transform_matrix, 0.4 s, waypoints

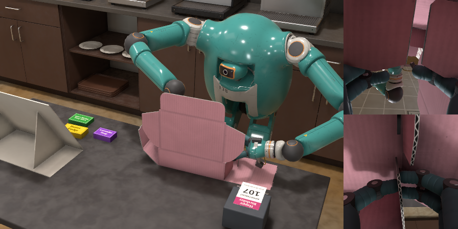R 520 -113 37, -8 -10 -99, 17 -98 9, 0, tips 0 -10 129, 12 5 131, -12 5 130. L 520 105 81, 8 -98 -18, 99 9 -9, 29, tips 0 23 129, 12 -22 131, -12 -22 131. Base. Camera 1756 504 910, -79 -39 -48, -45 89 1
right matrix: 0.982 0.168 -0.085 0.520 0.159 -0.982 -0.104 -0.113 -0.101 0.088 -0.991 0.037; gripper: 0.000; thumb: 0.000 -0.010 0.129; index: 0.012 0.005 0.131; middle: -0.012 0.005 0.130
left matrix: -0.101 0.992 0.077 0.520 0.171 0.094 -0.981 0.105 -0.980 -0.086 -0.179 0.081; gripper: 0.029; thumb: 0.000 0.023 0.129; index: 0.012 -0.022 0.131; middle: -0.012 -0.022 0.131
base: 0.000 0.000 0.000

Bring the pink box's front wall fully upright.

right matrix: 0.984 0.162 -0.079 0.519 0.153 -0.982 -0.108 -0.113 -0.096 0.094 -0.991 0.034; gripper: 0.003; thumb: 0.000 -0.013 0.129; index: 0.012 0.008 0.131; middle: -0.012 0.008 0.130
left matrix: -0.094 0.992 0.078 0.518 0.166 0.093 -0.982 0.105 -0.982 -0.080 -0.173 0.075; gripper: 0.028; thumb: 0.000 0.023 0.130; index: 0.012 -0.021 0.131
